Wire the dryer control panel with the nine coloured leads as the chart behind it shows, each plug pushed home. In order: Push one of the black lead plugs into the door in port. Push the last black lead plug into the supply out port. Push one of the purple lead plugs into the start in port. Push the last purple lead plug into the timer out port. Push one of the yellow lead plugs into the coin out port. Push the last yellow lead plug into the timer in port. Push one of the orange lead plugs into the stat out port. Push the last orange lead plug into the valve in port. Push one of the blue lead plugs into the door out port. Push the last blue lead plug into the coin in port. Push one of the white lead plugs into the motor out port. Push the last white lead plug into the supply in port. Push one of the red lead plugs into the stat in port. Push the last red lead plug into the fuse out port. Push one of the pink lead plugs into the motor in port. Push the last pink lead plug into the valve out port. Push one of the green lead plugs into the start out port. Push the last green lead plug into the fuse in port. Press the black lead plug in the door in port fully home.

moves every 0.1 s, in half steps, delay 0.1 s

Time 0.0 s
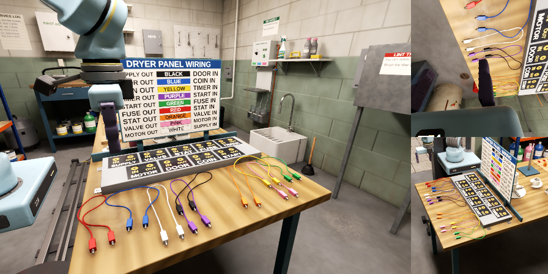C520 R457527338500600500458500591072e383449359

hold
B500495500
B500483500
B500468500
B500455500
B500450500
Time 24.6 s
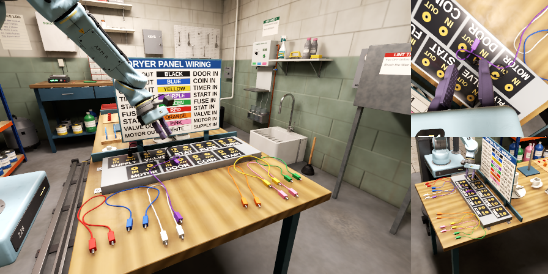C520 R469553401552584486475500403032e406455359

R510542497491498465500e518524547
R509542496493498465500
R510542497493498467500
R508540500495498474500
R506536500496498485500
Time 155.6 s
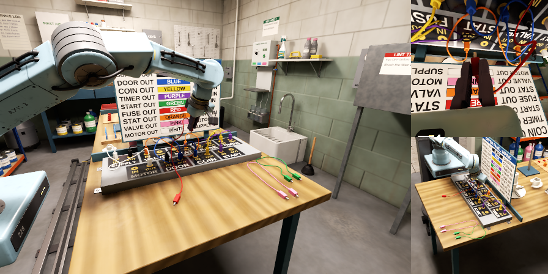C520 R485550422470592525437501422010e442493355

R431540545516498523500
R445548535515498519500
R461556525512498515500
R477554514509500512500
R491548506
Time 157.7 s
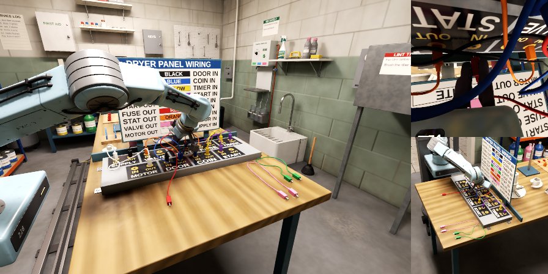C520 R470569432453580538439501421010e448504351

R499512502
R499514502
R498512501
R500516500
R500524500
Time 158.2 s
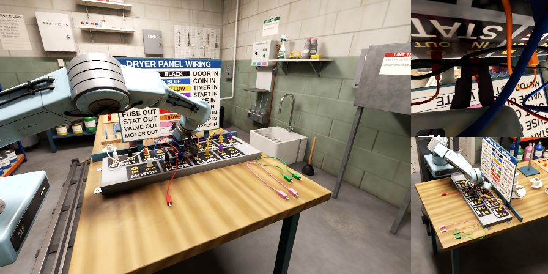C520 R469572433453580538439501421010e448506351

R500530500
R500534500
R500530500
R500528500
R500514500
R500502500
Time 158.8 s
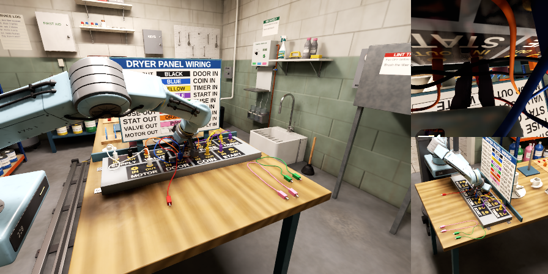C520 R469574433452579539439501421010e449508351

R500500500
hold
R500498500
hold
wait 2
R500498500500500500513
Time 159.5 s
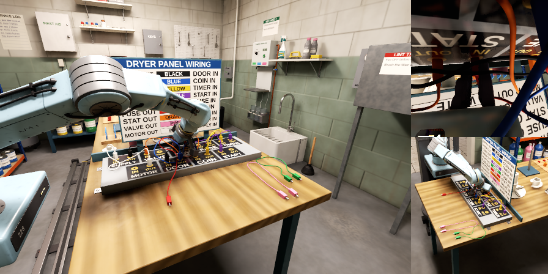C520 R469574433453580538439501421010e449507352

hold
hold
hold
R505490495
R513472486
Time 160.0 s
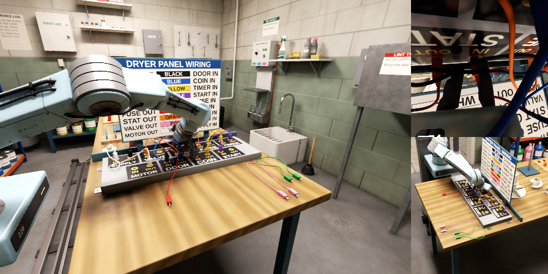C520 R469574432452580537439501421023e449507352

R521454476497502497500e492476484
R525442469491504488500
R523436469485506481500
R516434473479508476500
R509438473476510473500
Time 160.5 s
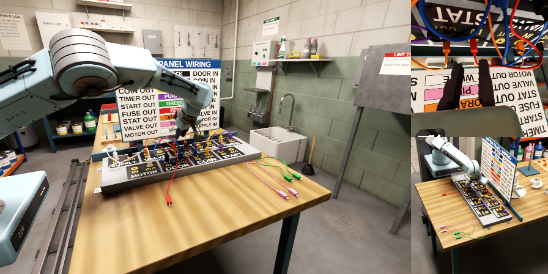C520 R475559425462587532436501423023e445496349

R503440470476510473500
R498448461476510473500
R497464449475512474500
R497478439473512474500
R496490437473510476500
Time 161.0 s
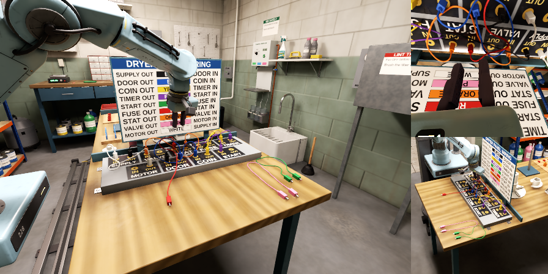C520 R475546414489599513428501431023e431475349

R496498435473510476500
R494504436473510476500
R494510437471510476500e464468505
R494516437472510478500
R494520437472512478500
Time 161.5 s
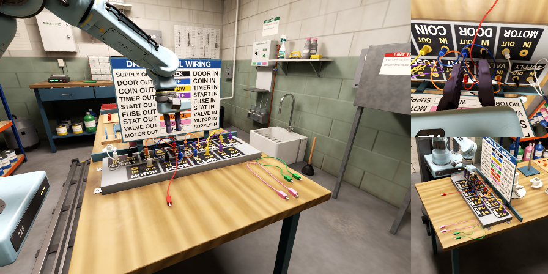C520 R474547396511598487422501438023e419463349

R495522441472512478500
R494528444470510479500
R494532446468510481500
R495536448468510481500
R495540448468510481500
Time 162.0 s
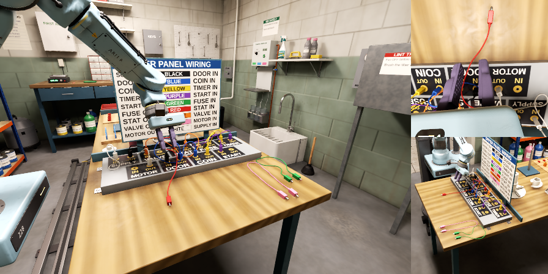C520 R472554380526587459415500447023e414459355

R495544448468510481500
R496550453469512483500
R498552459471510485500e537544540
R500554467472508487500
R502550475477508490500
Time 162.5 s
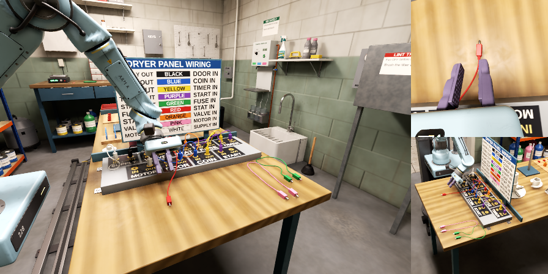C520 R471567367533567433410500455023e420467366

R502546485486504493500
R501534489493502498500
hold
hold
hold
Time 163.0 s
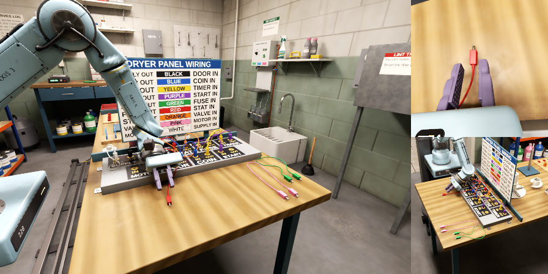C520 R472576364534559426409500458023e426476372

hold
R508516490
R515528479
R517530479
R510522483
R504514491
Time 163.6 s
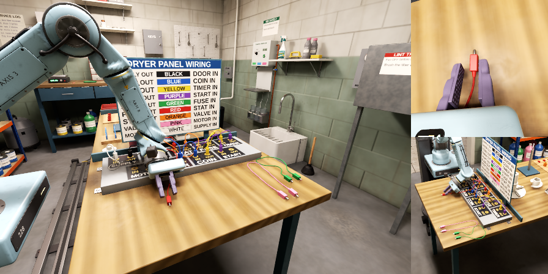C520 R474580361533559426409500458023e429479372

hold
hold
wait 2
R500498500500502500476
hold
hold
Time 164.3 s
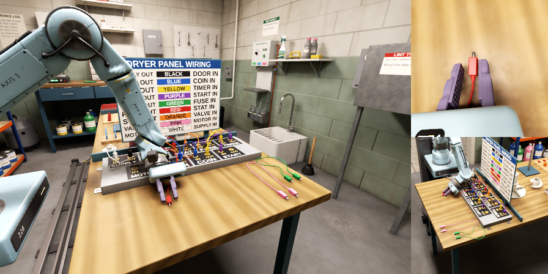C520 R475582360533559426409500459023e430480371

hold
hold
hold
R500496500504500501500
R501486502512500505500
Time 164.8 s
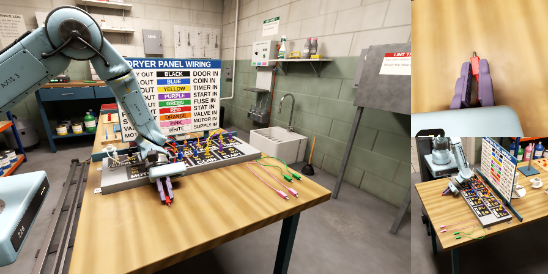C520 R475582360533559426409500459010e430480371

R499472502519500510500
R499462502528500511500
R499468502525500510500e481462443
R501484502
R501498502
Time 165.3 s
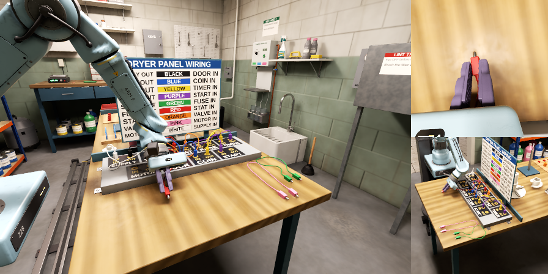C520 R474575360528573438409500459010e426471360

hold
R500500500500500500500
R502490508507500502500
R505470519517502508500
R509456535523504510500
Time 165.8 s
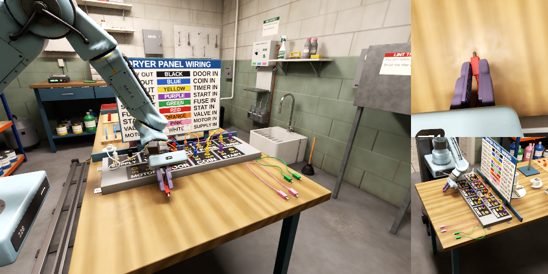C520 R474574361527576440409500459010e425470358

R516460552528506513500
R519466565533508514500
R520472569535508514500
R520476567532510512500
R520480567532512512500
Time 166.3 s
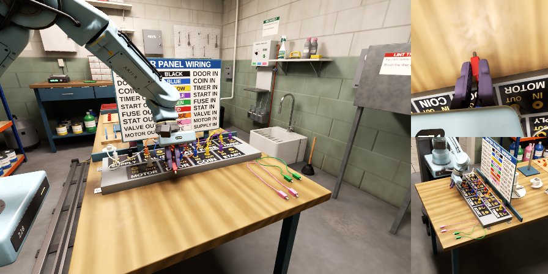C520 R478563376515591462407500464010e423467352

R520482569534514512500
R522482569534514510500e527528485
R521484567531516508500
R520486569531518508500
R521486571533520506500
